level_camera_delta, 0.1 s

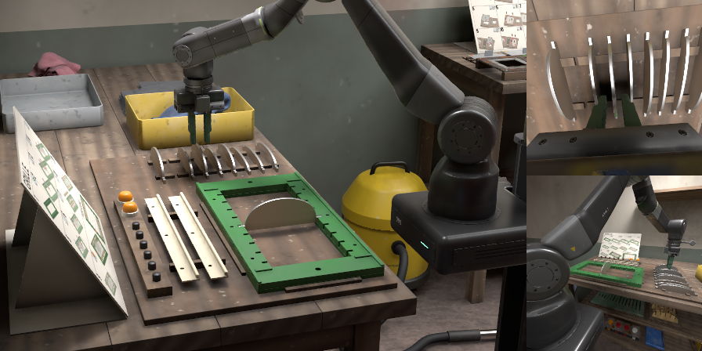R -148 676 1977, 0 100 1, 96 0 29, 23. Base. Camera 1625, 0 36 93, 100 0 0

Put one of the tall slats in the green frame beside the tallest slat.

R500504500 B500500500
